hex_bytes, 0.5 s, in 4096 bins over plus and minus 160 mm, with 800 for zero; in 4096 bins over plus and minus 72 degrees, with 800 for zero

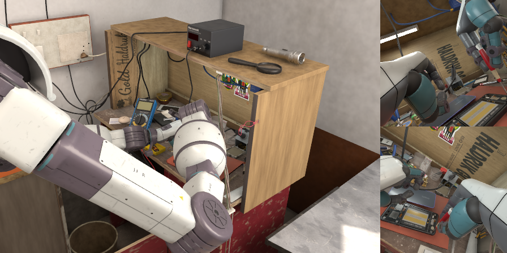R 84 737 1164, -4 100 8, 69 -3 73, 0, tips 21 44 152, 24 70 155, 9 56 79. L 44 764 1284, 73 65 21, -57 75 -34, 0, tips 24 -45 133, 27 -72 136, 9 -54 92. Base. Camera 1592, 1 47 88, 100 -3 0

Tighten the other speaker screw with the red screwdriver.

7D37DF7F879B7CCD69FFF800800800800800800800800800800800800800800800FFF800800800800800800800800800800800800
